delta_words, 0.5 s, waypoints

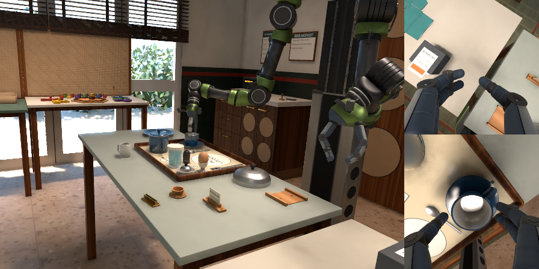R -37 364 1614, 0 100 0, 14 0 99, 85, tips 0 -52 146, 12 51 147, -12 51 147. L 360 217 761, -21 90 -37, -87 0 50, 26, tips 0 22 145, 12 -21 146, -12 -21 147. Base. Camera 448, 1 23 97, 100 -5 0

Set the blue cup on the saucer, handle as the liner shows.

R down 20 tipaway 0 close 1t500502500i500498500m500498500 L right 0 open 1t500500500i500499500m500500500 B500500500
